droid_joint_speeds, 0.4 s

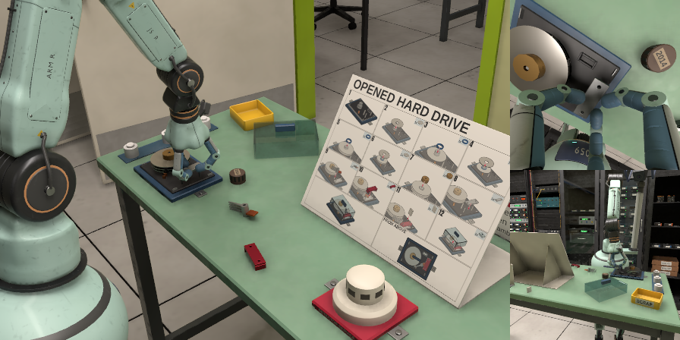R joints 9 9 132 19 26 85, 344 -27 43, 10 11 -99, -35 -93 -13, 21, tips 0 -23 133, 14 10 131, -13 10 131. Torso joints 227. Base. Camera -558 -813 748, 71 48 -51, 53 -85 -6

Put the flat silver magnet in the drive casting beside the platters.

[0.00, 0.03, 0.00, 0.02, -0.03, -0.02, 0.95, 0.000, 0.000, 0.000, 0.000, 0.000, 0.000, 0.000, 0.000, 0.000, 0.000, 0.000, 0.000, 0.000]
